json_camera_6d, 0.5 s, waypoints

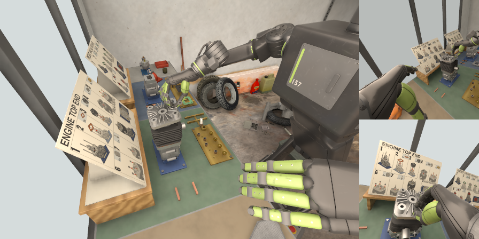R -24 -55 602, -22 90 38, -98 -21 -5, 5, tips 17 35 123, 20 53 122, 4 59 127, -12 80 122, -28 106 101. L 175 102 277, -15 35 92, 97 23 7, 96, tips 8 29 114, 22 -117 119, 4 -118 124, -14 -119 117, -38 -123 85. Base. Camera 623, -4 -76 -65
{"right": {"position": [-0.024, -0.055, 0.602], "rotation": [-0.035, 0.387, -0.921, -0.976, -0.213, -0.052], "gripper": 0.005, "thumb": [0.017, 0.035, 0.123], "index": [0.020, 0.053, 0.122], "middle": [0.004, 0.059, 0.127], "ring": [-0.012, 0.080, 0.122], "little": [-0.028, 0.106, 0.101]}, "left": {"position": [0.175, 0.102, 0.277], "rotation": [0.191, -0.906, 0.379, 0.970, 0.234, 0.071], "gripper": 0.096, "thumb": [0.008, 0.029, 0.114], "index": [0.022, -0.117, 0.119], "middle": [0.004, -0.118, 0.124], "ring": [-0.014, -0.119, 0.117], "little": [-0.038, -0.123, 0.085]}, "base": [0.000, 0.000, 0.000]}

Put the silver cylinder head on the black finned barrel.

{"right": {"position": [-0.024, -0.053, 0.603], "rotation": [-0.037, 0.384, -0.923, -0.976, -0.210, -0.049], "gripper": 0.000, "thumb": [0.018, 0.055, 0.115], "index": [0.020, 0.051, 0.121], "middle": [0.004, 0.048, 0.122], "ring": [-0.012, 0.076, 0.121], "little": [-0.028, 0.106, 0.101]}, "left": {"position": [0.175, 0.102, 0.277], "rotation": [0.191, -0.905, 0.380, 0.970, 0.234, 0.070], "gripper": 0.096, "thumb": [0.008, 0.030, 0.114], "index": [0.022, -0.117, 0.119], "middle": [0.004, -0.118, 0.124], "ring": [-0.014, -0.120, 0.117], "little": [-0.037, -0.124, 0.085]}, "base": [0.000, 0.000, 0.000]}
